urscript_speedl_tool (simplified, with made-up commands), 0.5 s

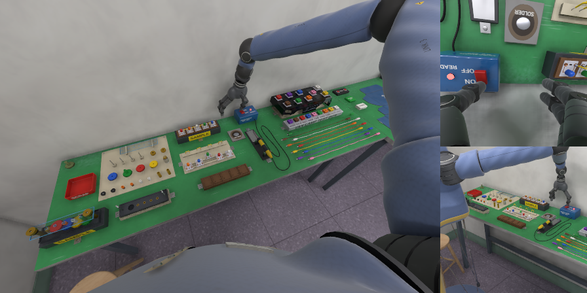R 69 636 771, -16 98 12, -92 -11 -38, 111, tips 0 -67 176, 15 66 178, -15 66 178. Base. Head -5 52. Camera 731, 0 79 61, 100 0 0

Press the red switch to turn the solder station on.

speedl(in_tool([-0.006, 0.004, -0.041, 0.01, 0.01, 0.00]), a=5)
rq_move(75)
set_thumb([0.000, 0.008, 0.000])
set_index([0.000, -0.009, 0.000])
set_middle([0.000, -0.009, 0.000])
set_base([0.000, 0.000, 0.000])
set_head([0.00, 0.00])
